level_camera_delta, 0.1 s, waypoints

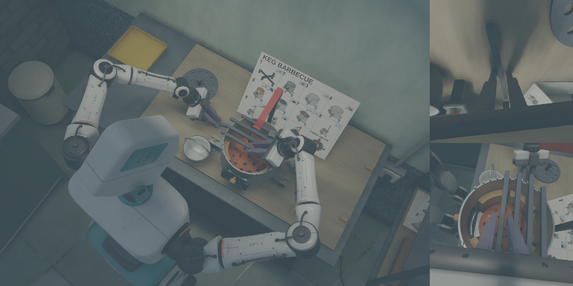R 190 1440 584, -49 82 30, 52 0 85, 21. L 64 1650 789, 55 82 -17, 29 0 96, 22. Base. Camera 1683, 3 92 39, 100 -3 0

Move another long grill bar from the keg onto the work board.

R500500499500500500479 L500500500500500500500 B500500500
